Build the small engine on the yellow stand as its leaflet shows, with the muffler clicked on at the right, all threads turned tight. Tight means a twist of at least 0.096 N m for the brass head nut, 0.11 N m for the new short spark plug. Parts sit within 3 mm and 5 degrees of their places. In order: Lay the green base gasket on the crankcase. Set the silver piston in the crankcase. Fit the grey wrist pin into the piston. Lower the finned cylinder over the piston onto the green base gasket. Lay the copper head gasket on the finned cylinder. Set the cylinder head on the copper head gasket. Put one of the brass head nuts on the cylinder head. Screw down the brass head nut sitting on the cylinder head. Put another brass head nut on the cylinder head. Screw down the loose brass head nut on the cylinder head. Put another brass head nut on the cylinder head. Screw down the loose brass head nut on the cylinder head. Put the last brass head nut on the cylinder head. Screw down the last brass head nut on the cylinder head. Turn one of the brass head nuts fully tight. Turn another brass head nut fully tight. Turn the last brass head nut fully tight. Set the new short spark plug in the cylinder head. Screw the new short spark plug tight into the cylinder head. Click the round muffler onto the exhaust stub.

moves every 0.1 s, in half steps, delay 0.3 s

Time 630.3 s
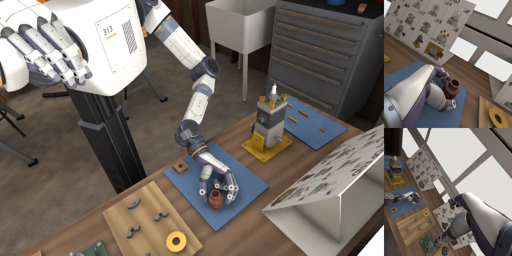C541 R440543341500600500591500458096t515488623i521606624m504606625r487607622l472604602e346533334 L501658349486554417401501517046t515483624i524423625m506422625r490460566l478461560e501625473

Lt500500501i500505500m500505500
Lt501492499i500504499m500503499
Lt502471492i499512497m500511496r500500497l501500498
Lt505454481i498520494m499518492
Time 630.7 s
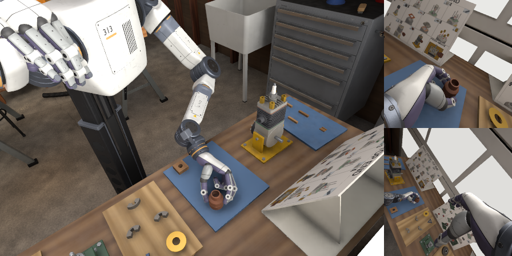C541 R440543341500600500591500458096t515488623i521606624m504606625r487607622l472604602e346533334 L501658349486554417401501517039t515482625i524428626m506428625r490460566l478461560e501625473

Lt505452478i497523492m499522491r500500497l501500497
Lt506452477i497526491m499524490r500500497
Lt505453478r500500497l501500497
Lr500500497
